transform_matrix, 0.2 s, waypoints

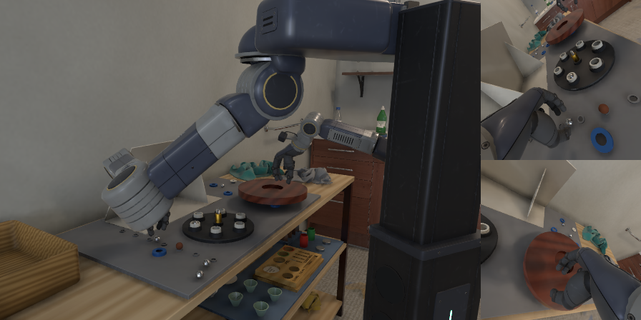R 557 -107 134, 1 1 -100, 98 17 1, 37, tips 15 21 124, 24 73 125, 6 73 125, -10 40 66, -21 39 59. L 454 368 58, 0 0 -100, -71 70 0, 31, tips 15 -24 124, 24 -70 126, 7 -70 125, -10 -40 66, -22 -40 59. Base. Camera -508 521 455, 90 -39 -20, -39 -92 1
right matrix: -0.173 0.985 0.006 0.557 0.985 0.173 0.008 -0.107 0.007 0.007 -1.000 0.134; gripper: 0.037; thumb: 0.015 0.021 0.124; index: 0.024 0.073 0.125; middle: 0.006 0.073 0.125; ring: -0.010 0.040 0.066; little: -0.021 0.039 0.059
left matrix: -0.704 -0.711 0.001 0.454 -0.711 0.704 0.001 0.368 -0.001 0.000 -1.000 0.058; gripper: 0.031; thumb: 0.015 -0.024 0.124; index: 0.024 -0.070 0.126; middle: 0.007 -0.070 0.125; ring: -0.010 -0.040 0.066; little: -0.022 -0.040 0.059
base: 0.000 0.000 0.000

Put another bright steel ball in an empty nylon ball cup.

right matrix: -0.173 0.985 0.006 0.557 0.985 0.173 0.009 -0.107 0.008 0.007 -1.000 0.135; middle: 0.006 0.074 0.125; little: -0.021 0.040 0.059
left matrix: -0.704 -0.711 0.001 0.455 -0.711 0.704 0.001 0.367 -0.001 0.000 -1.000 0.049; index: 0.024 -0.069 0.126; middle: 0.007 -0.069 0.125
